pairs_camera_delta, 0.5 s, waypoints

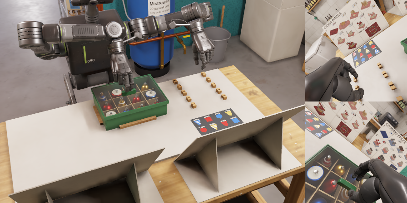R -105 -64 1430, 1 81 59, 35 55 -76, 29, tips 15 24 124, 23 68 125, 6 68 125, -10 41 60, -22 40 54. L 201 -157 1501, 3 80 60, -45 -52 72, 17, tips 15 -24 124, 15 -70 125, 7 -43 74, -10 -40 66, -21 -39 60. Base. Camera 1852, -1 -78 -63

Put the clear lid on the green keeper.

R: position x=-103 y=-11 z=-43 rotation rx=+0.2 ry=+5.0 rz=+3.5 grip=+1 thumb thumb_x=+0 thumb_y=+0 thumb_z=+0 index index_x=+0 index_y=+1 index_z=+0 middle middle_x=+0 middle_y=+1 middle_z=+0 ring ring_x=+0 ring_y=-2 ring_z=+4 little little_x=+1 little_y=+0 little_z=+5 | L: position x=+0 y=-1 z=+0 grip=+1 thumb thumb_x=+0 thumb_y=+0 thumb_z=+0 index index_x=+0 index_y=+0 index_z=+0 middle middle_x=+0 middle_y=+0 middle_z=+0 ring ring_x=+0 ring_y=+0 ring_z=+0 little little_x=+0 little_y=+0 little_z=+0 | base forward=+0 left=+0 turn_left=+0.0
